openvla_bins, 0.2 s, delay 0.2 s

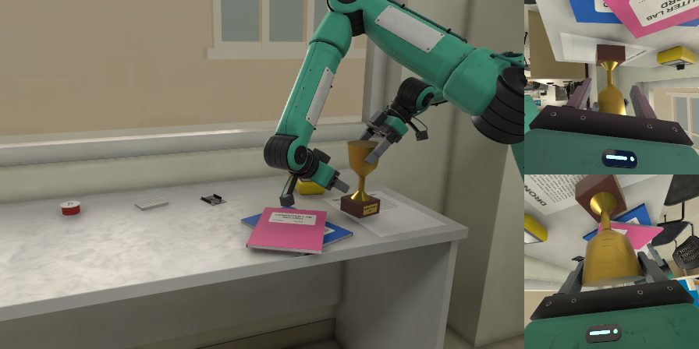R 261 -52 1116, -65 75 6, 23 28 -93, 87. L 173 17 1047, 60 30 74, -63 -40 67, 67. Camera 1198, 0 -96 -29

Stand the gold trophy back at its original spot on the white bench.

128 128 128 128 128 128 179 139 125 139 124 133 113 155
